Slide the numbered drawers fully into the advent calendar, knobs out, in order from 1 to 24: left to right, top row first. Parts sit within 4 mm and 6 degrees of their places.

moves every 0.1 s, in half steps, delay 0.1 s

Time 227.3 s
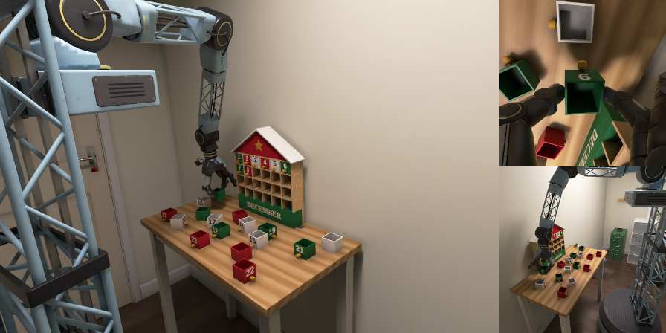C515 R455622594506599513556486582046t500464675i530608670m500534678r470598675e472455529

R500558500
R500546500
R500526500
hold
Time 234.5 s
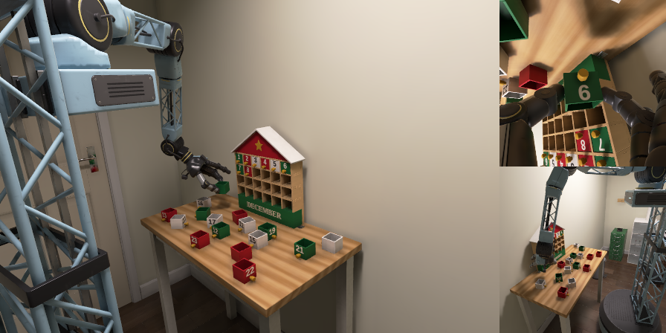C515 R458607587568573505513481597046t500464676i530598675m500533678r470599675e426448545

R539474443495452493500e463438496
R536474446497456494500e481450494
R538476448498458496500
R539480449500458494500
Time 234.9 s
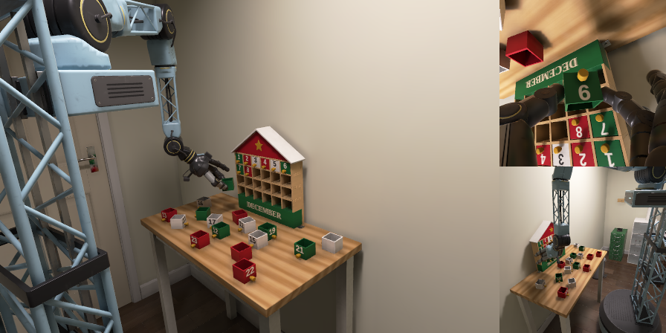C515 R466601577566571527480483596046t500464676i530595676m500533678r470596676e422438544

R538480450500458494500
R536478452500458494500
R536478452501456496500
R541478450503454494500
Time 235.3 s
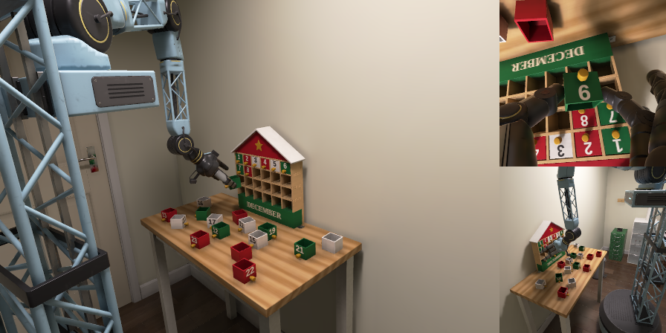C515 R473597567557568545451484586046t500464676i530595676m500533678r470596676e431434542

R543476450503452494500
R545476449504452496500
R552474456504452496500
R561476464504454496500e591502470
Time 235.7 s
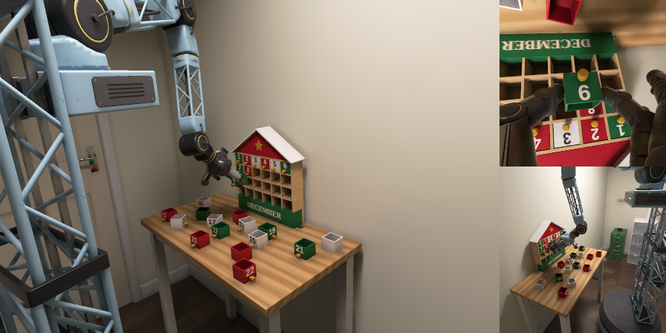C515 R482592557541566563425485564046t500464676i530595676m500533678r470596676e445433538

R559484489503468497500e575500472
R549494515e545498481
R529498524e515500492
R510498512500498500500e506500497
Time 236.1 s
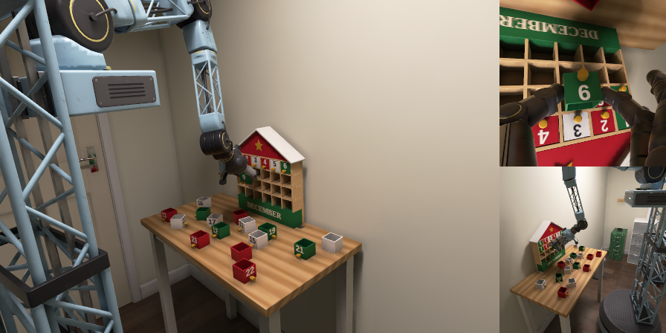C515 R491590558532565569416485553046t500464676i530595676m500533678r470596676e455432534

Re500502500
hold
hold
R503500503501500499500
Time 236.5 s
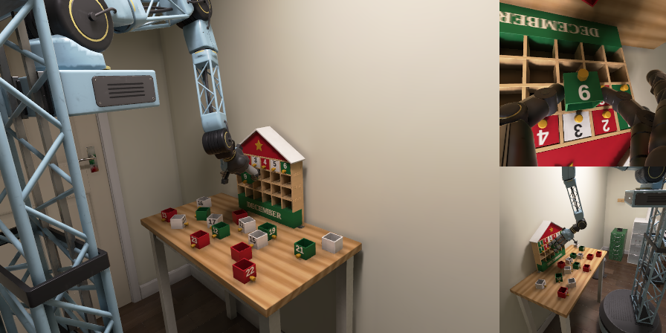C515 R491590558531565569416485552046t500464676i530595676m500533678r470596676e455432534

R507500504
R510502504501502499500
R510502504
R510502504
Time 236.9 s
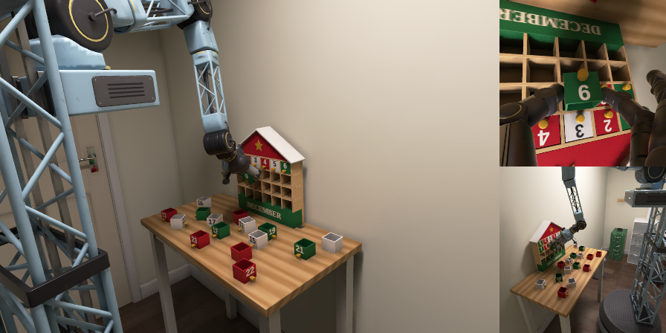C515 R493590559532564570416485553046t500464676i530595676m500533678r470596676e455433534

R513502504497500500500
R512502505496502502500
R506496508495506506500
R505494510492510509500
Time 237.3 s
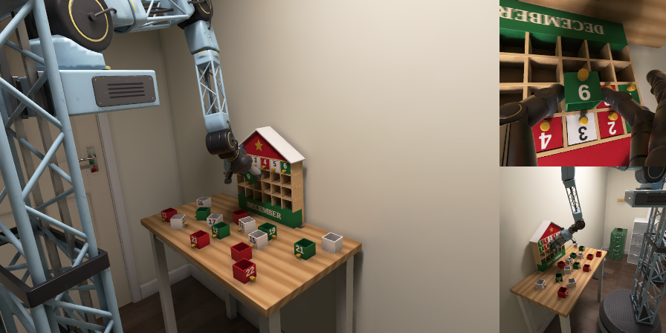C515 R495590560532566567417485554046t500464676i530595676m500533678r470596676e456432533

R506492511490510510500t500512497i500499501m500482496r500499500
R506494511492510509500
R506494511493508507500
R506496508495508506500
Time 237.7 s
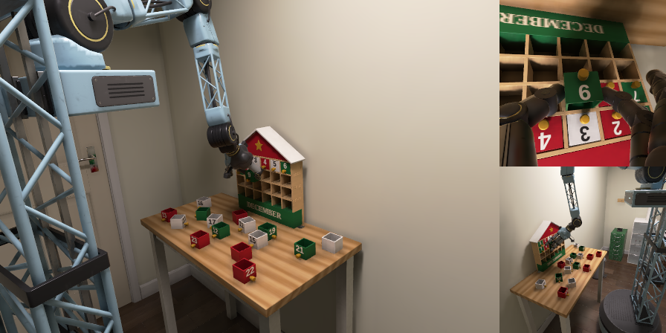C515 R496589562533572561422483561046t500464676i530595676m500533678r470594676e455426532

R507496510497506503500m500483495
R506496508499504501500t500511497
R507498507
R506500505m500484496
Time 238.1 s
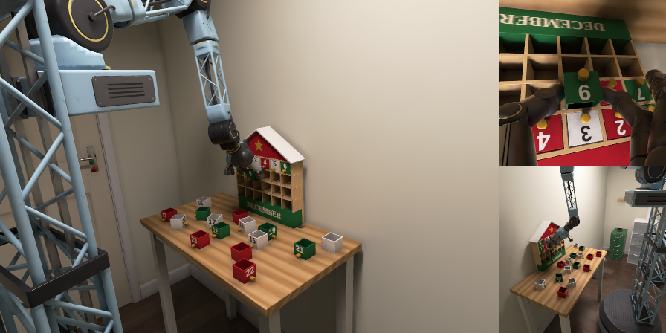C515 R497589564533573559424483563046t500464676i530594677m500533678r470595676e455424531

R504500504
Rt500512497m500482495
hold
hold
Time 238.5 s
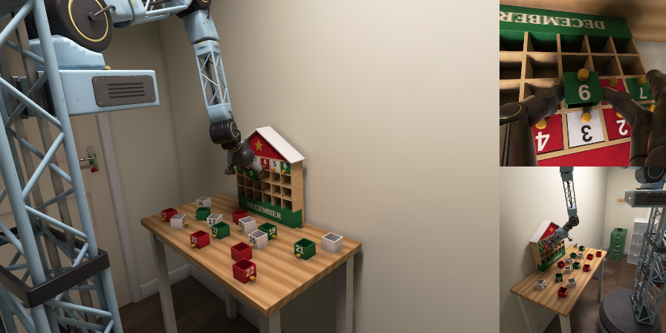C515 R498589564533573559424483563046t500464676i530594677m500533678r470595676e455424531

Rt500509498m500487497
Rt500503499m500496499
Rt500499500m500501500
hold
Rt500499500
Rt500499500m500501500
Rt500496500m500503500
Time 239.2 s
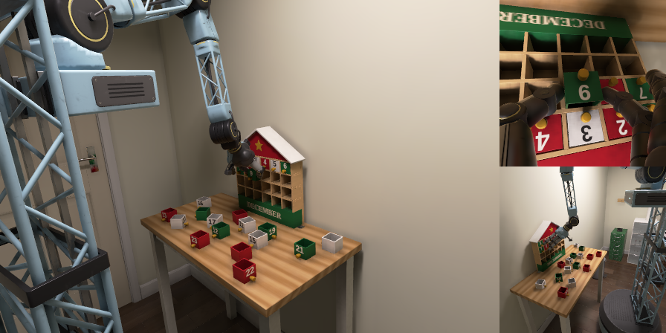C515 R498589564533573559424483563050t500462676i530594677m500535678r470595676e455424531

Rt500494500i500511494m500507500r500511494
Ri500519490m500505500r500517491
Rt500497500i500524485r500517491
R496498496t500499500i500516489r500516490
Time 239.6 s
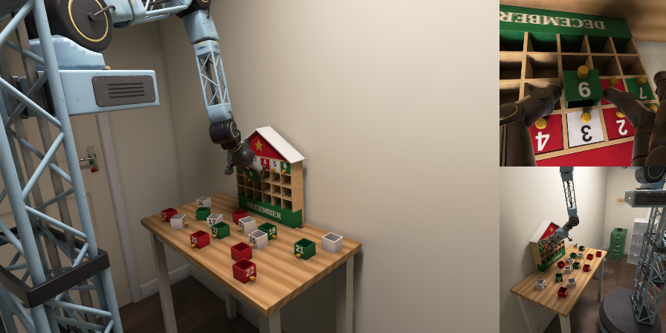C515 R498589564533573559424483563060t500457676i530613667m500540678r470609669e455424531

R482494484504498504500i500511491r500514489
R468490473507496507500i500510491r500511491
R461490472509494508500i500509492
R454490485507494507500i500505496
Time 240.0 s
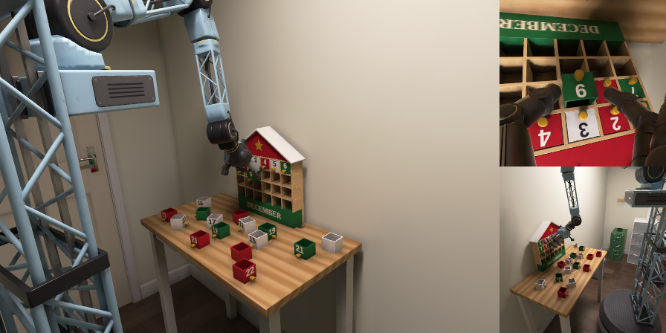C515 R492587560529572563424478561060t500457676i530621660m500541678r470623658e458423530

R455494513506498505500i500505496
R462496535r500501499
R483498542i500501499
R504496537i500501499
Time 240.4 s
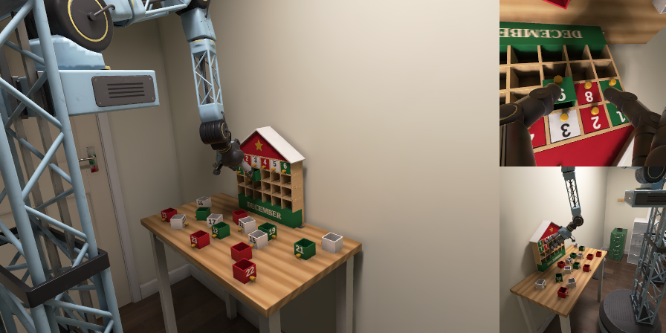C515 R485586565527571565424475559060t500457676i530624658m500541678r470624657e454422531

R520494529
R526494524500498500500
R528496523
R523498519
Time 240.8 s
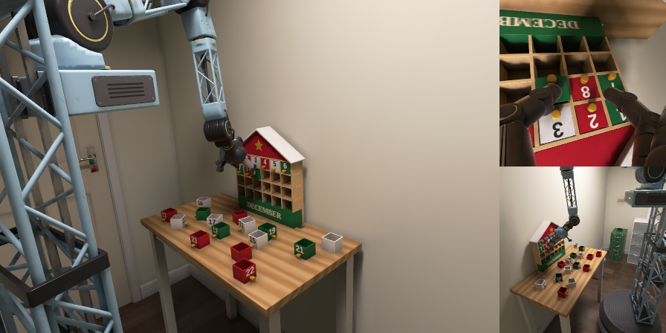C515 R489585571527571565423475559060t500457676i530623658m500541678r470625657e456422530

R515498511
hold
hold
R482498484
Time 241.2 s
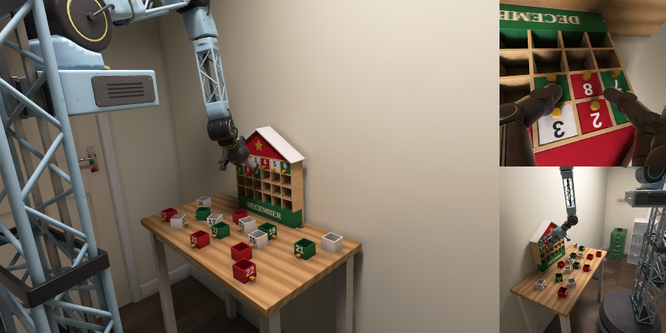C515 R491585572526571565424475559059t500458675i530623658m500541678r470625657e456421530

R458500466501496499500
R433512454499478499500
R425522460499456499500
R430530470499438499500
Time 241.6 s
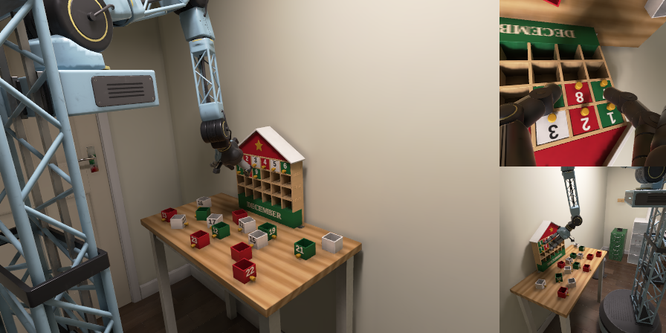C515 R479587565517572568415476547060t500457676i530623658m500541678r470625657e455423531

R433536479499428499500
R436536484499422499500
R434536488499422499500
R437536488499422499500
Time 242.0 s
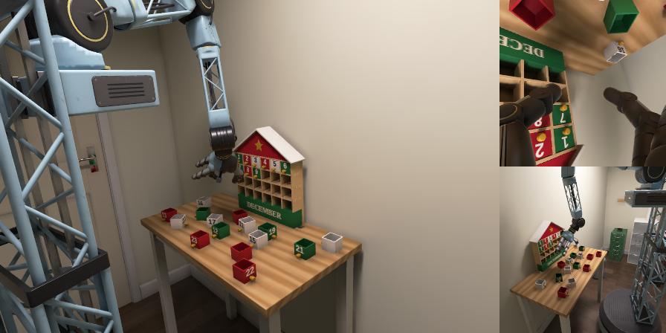C515 R464594561483572567403478499060t500457676i530623658m500541678r470625657e458431532

R437538488497422500500
R437536488497422500500
R435536491499422499500
R436536493500422497500
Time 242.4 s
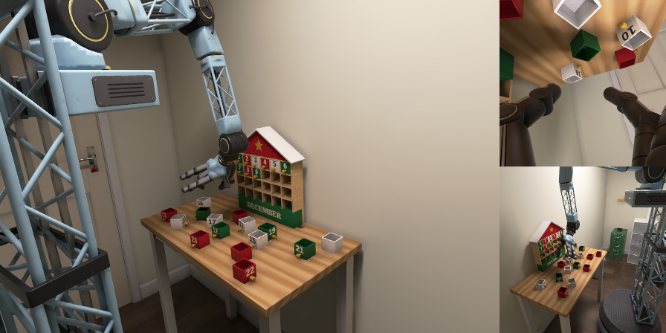C515 R450601559451573548417478449060t500457676i530623658m500541678r470625657e455439536

R433538493500422497500
R433536495500424497500
R432536494498424496500
R432536494500424497500
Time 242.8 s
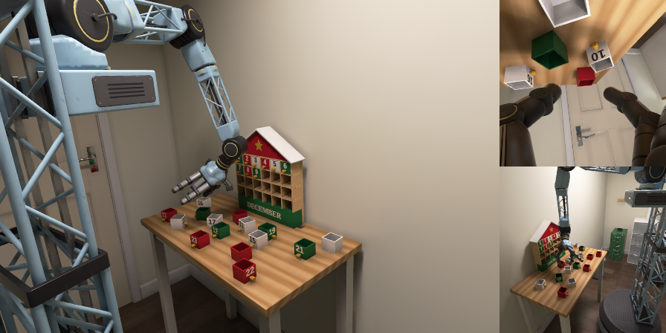C515 R436609556435574516455480413060t500457676i530623658m500541678r470625657e442449542

R433534495500428497500
R445528495500442497500
R459520497500458497500
R479512497500476500500
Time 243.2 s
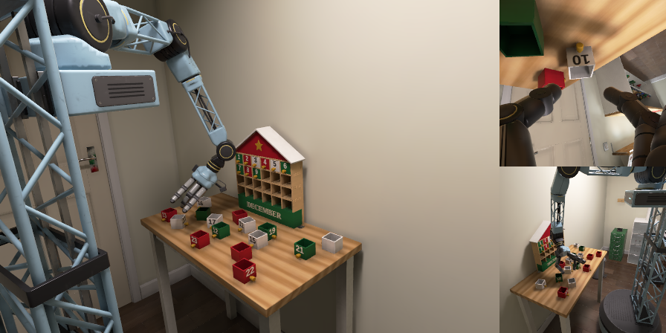C515 R425615555435575488495481402060t500457676i530623658m500541678r470625657e427457545

hold
hold
hold
R484514499
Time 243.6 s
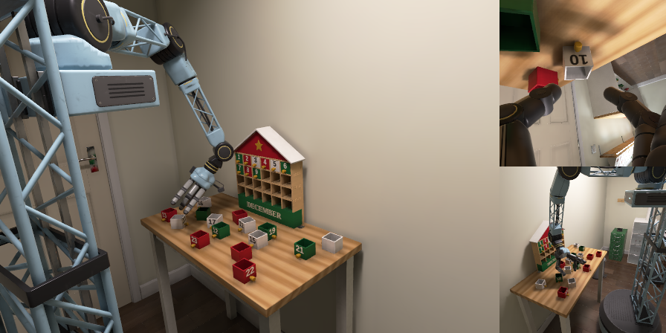C515 R424615555435575486499481402060t500457676i530623658m500541678r470625657e425458546

R474530498501502499500
R474542495
R486542498500502500500
R493542499500502500500
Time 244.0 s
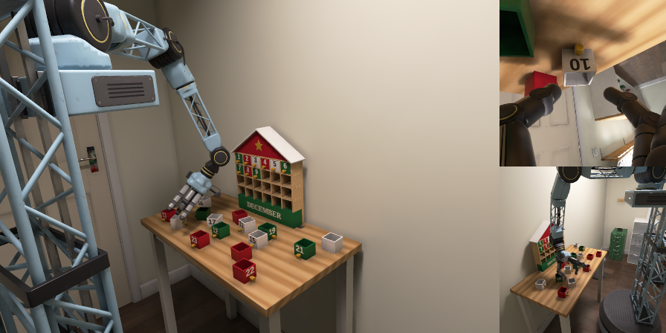C515 R419623554436575486499481402060t500457676i530623658m500541678r470625657e424464546

R499542499
R500538500
R500536500
R500522500
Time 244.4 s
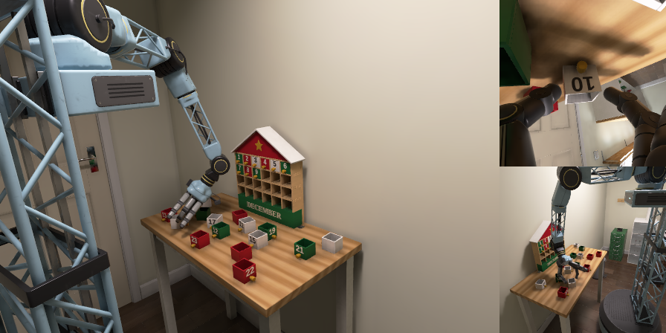C515 R419631554435575487498481402060t500457676i530623658m500541678r470625657e425471545

hold
hold
hold
hold
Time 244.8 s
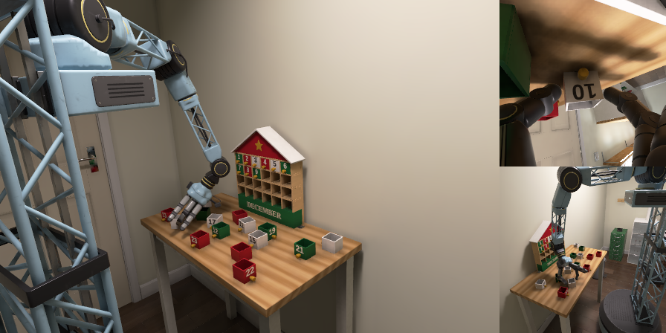C515 R419632554436575487498481402060t500457676i530623658m500541678r470625657e425472545

Rt500503500m500496500
Rt500505500m500495500
Rm500495500
Rt500505500m500495500
Rt500505500m500495500
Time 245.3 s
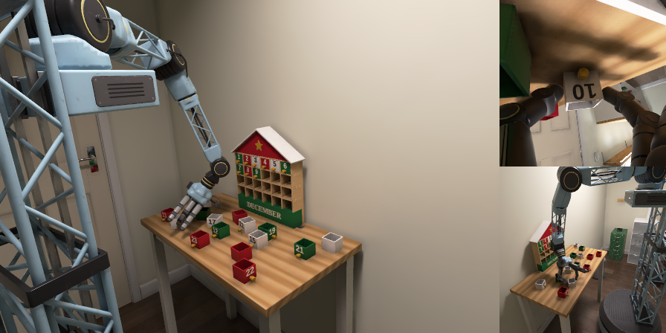C515 R419632554436575487498481402049t500462676i530623658m500535678r470625657e425472545

Rt500505500
Rt500502500i500500499m500496499r500498502
Ri500497502m500495499r500493506
Rt500503499i500496503m500493498
Ri500498502m500494499r500493506
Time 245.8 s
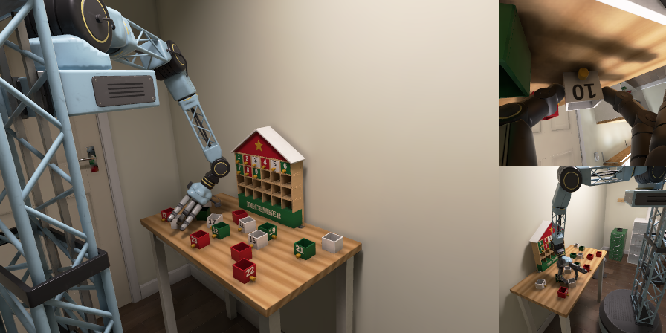C515 R419632554436575487498481402048t500463676i530617664m500534678r470620661e425472545

Rr500494505
hold
Ri500501499r500498501
R500484500t500507499m500490498
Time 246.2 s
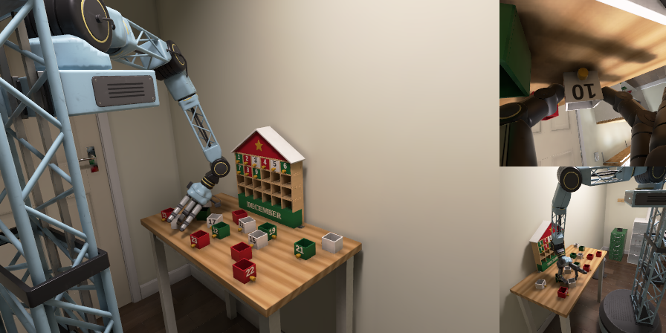C515 R419632554436575487498481402048t500463676i530617664m500534678r470614666e425472545

R500454500t500511498i500498501m500484496r500498501
R503424500500502500500t500514497i500497502m500480495r500492505
R507408498500506500500i500497502m500480494
R528412493500522503500i500499501r500492505
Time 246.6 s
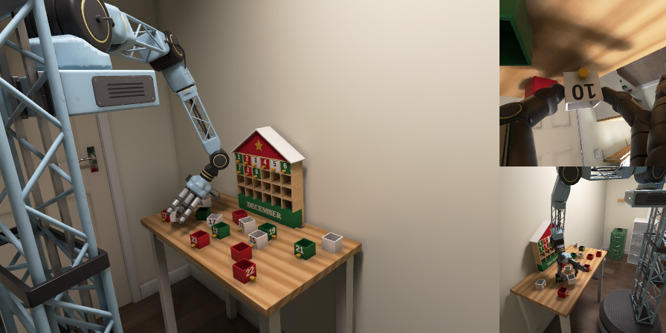C515 R420619554436576489496482402046t500464676i530609670m500533678r470608669e424459546

R559426486500546506500i500499500m500481495r500492505e570424483
R586446478502566507500t500512497m500482495r500492505e604442473
R595460477503574506500
R595470477503576506500
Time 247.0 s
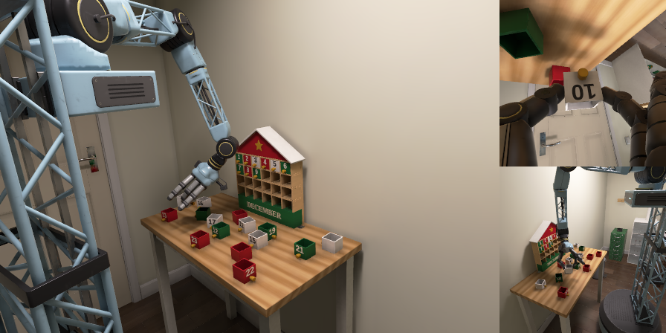C515 R434606552435574517457482411046t500464676i530603673m500533678r470600674e442445541

R594472478506578505500
R593472477507578504500
R593474477506578503500e587478456
R590474480506578503500i500506496m500483496
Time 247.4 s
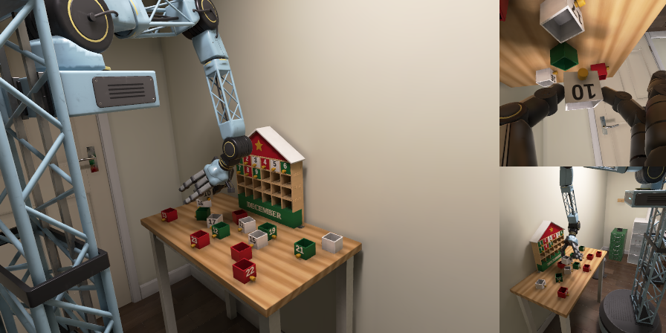C515 R454601548453571552417483447046t500464676i530602674m500533678r470599675e464439532

R588474481507578501500
R588472481507578498500
R588472481507578498500
R587472485507578498500
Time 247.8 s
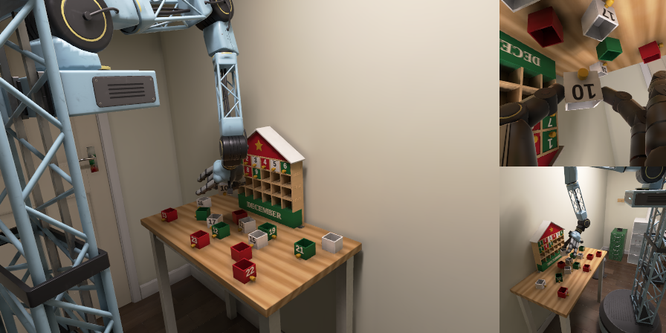C515 R473595545488569572401485498046t500464676i530603673m500533678r470599675e476435524

R587474488506578497500
R586476492504574496500
R584478501504564496500
R571484514504544496500
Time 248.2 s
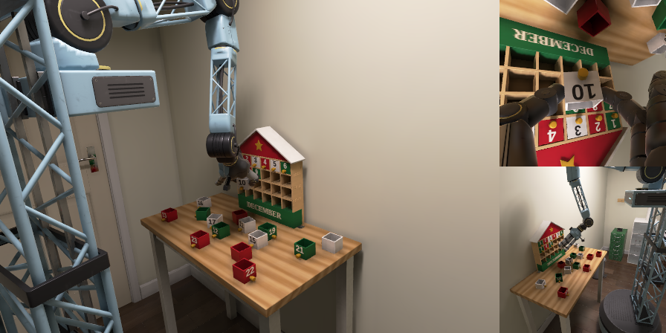C515 R492590542526566570413486546046t500464676i530603673m500533678r470599675e478431521

R555492529503522497500
R535498530
R516500518
hold
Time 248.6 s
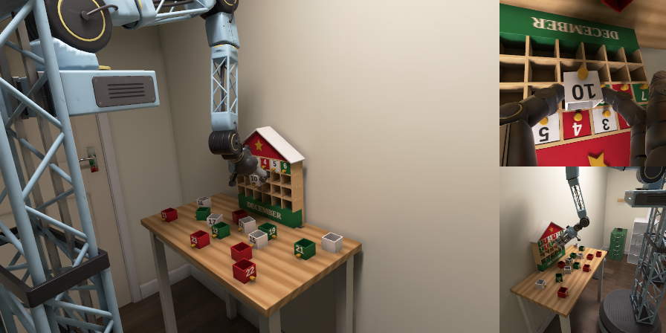C515 R500589547534565568417486554046t500464676i530603673m500533678r470599675e478430520

hold
hold
R503502503
R506504505501500499500
R509504505
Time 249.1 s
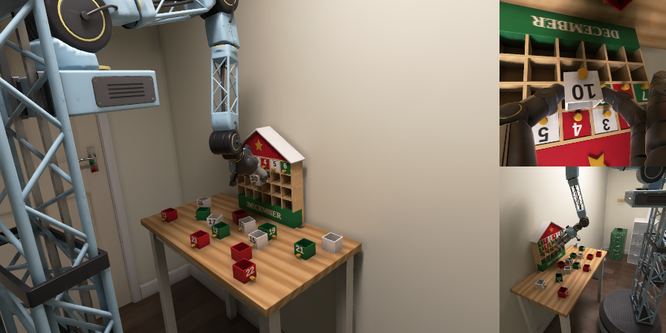C515 R501589547534565568417486554046t500464676i530603673m500533678r470599675e478430521

R509504505
R510502504
R511504502499500501500
R512502505497502503500
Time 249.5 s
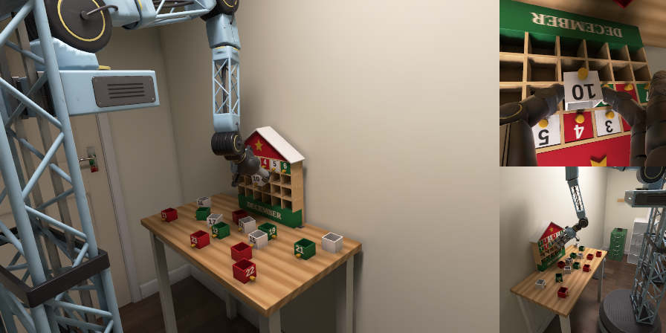C515 R503590548534565568417487554046t500464676i530603673m500533678r470599675e479431520

R507498510495504506500
R506492511492508509500
R506492511490510510500
R505494510492510509500
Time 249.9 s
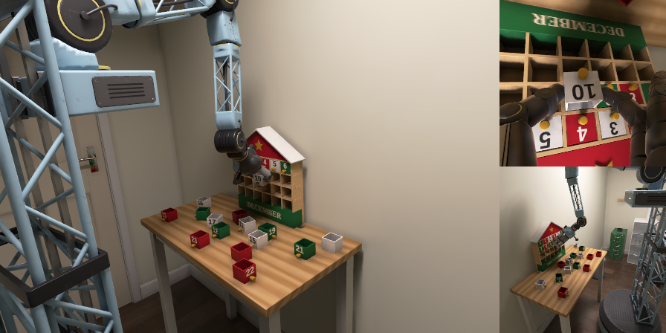C515 R504590550534569564420485558046t500464676i530603673m500533678r470599675e478426519

R505494510493508507500
R506494511495508506500
R506496511496508504500
R505498510
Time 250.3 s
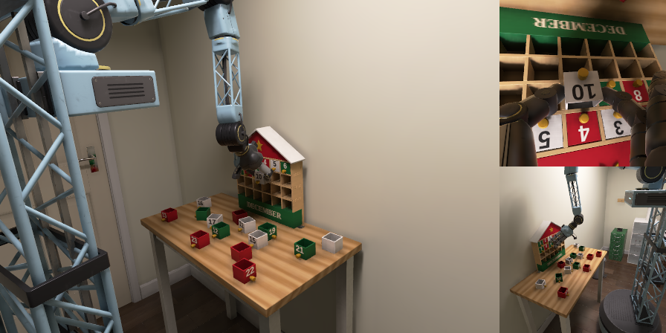C515 R506589552534573559425484564046t500464676i530603673m500533678r470599675e476423519

hold
hold
hold
Rt500506499i500503498m500491498
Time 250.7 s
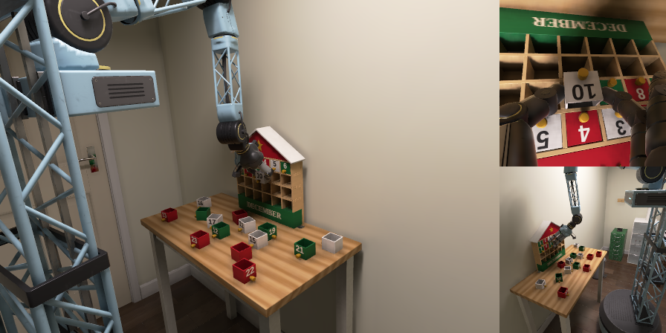C515 R506589553534574558425484565046t500464676i530603673m500533678r470599675e476422519

Rt500499500i500501500m500499500
Rm500501500
hold
Rt500499500m500501500
Rm500501500r500502499
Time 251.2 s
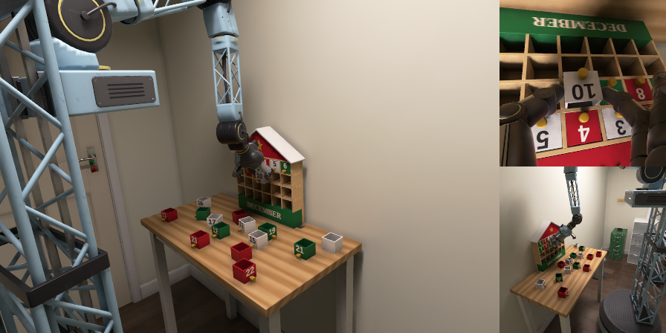C515 R506589553534574558425484565050t500462676i530603673m500535678r470599675e476422519

Rt500495500i500503498m500505500r500505497
Rt500494500i500512492m500506500r500514491
Rt500495500i500513491r500519487
Rt500498500i500511492m500502500
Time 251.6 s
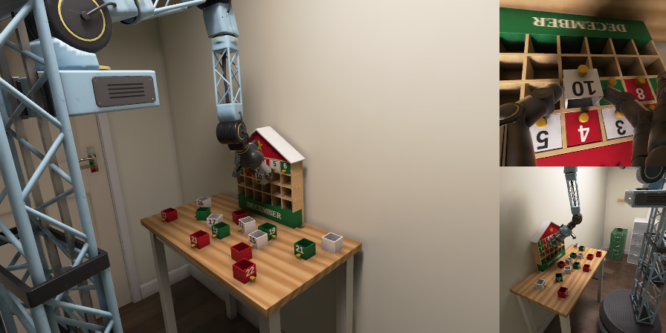C515 R506589553534574558425484565059t500457676i530613667m500540678r470610668e476422519

Ri500507495r500513490
Ri500505496r500508494
R493498493501500501500i500505496e511498491
R477492478506500505500i500507494r500503498
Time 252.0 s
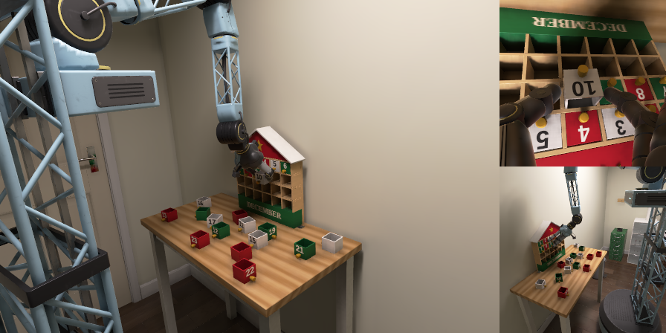C515 R505589553534574558425483565060t500457676i530619662m500540678r470624658e477422519

R464488472510500507500
R454488482512500508500
R454494506509500505500
R457496529r500502498
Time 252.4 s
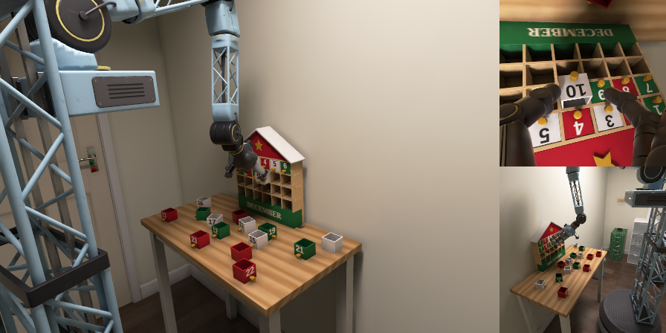C515 R497586550531571563427476564060t500457676i530624657m500540678r470623659e479422517

R473498541501498501500
R497496538
R518496530r500503497
R526496524
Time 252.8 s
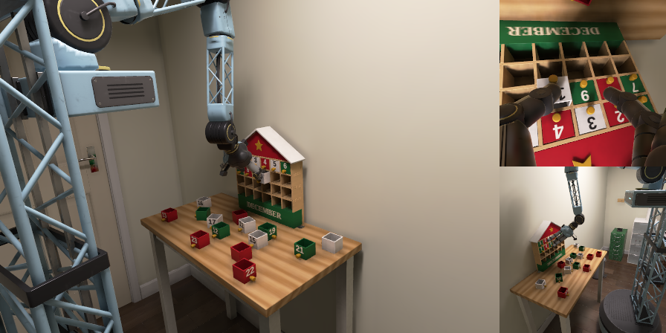C515 R495586557530571564426475563060t500457676i530624657m500540678r470623659e476421519

R528496523
R526496524
R522498518
hold
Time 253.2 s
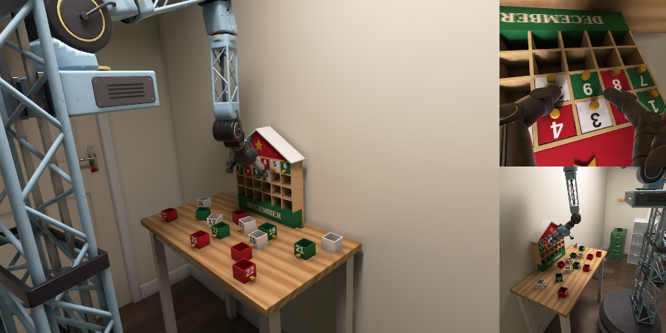C515 R500585561530571563426475563059t500458676i530624657m500540678r470622659e477420518

hold
hold
R481498485e499500501
R459502465e495504506
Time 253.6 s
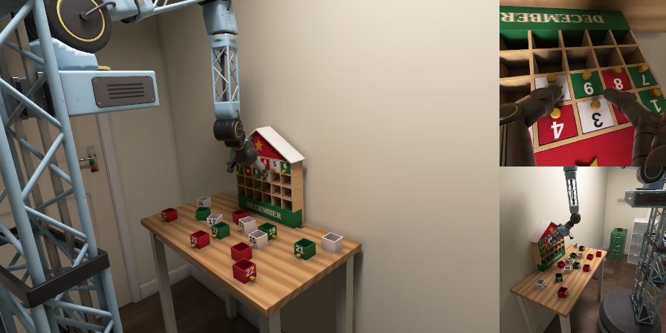C515 R499585561530571563427475563059t500458676i530624657m500540678r470622659e477420518

R444524443499504501500e496524513
R448548433497510506500
R455574428497516509500
R463588428496520510500
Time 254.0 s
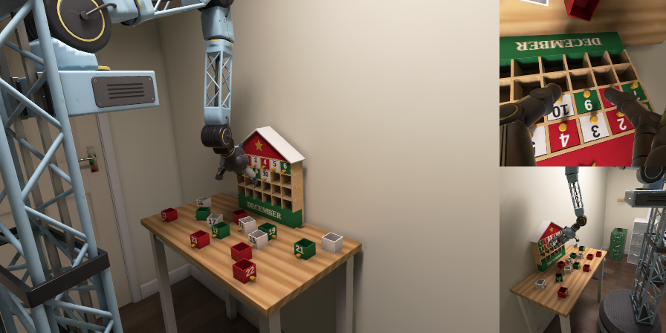C515 R489594548532573560432473568060t500457676i530624657m500540678r470622659e477429521

R465596426496522513500
R468594429496520513500e530602500
R475580439496518510500e530584495
R484558455499512507500e518566495
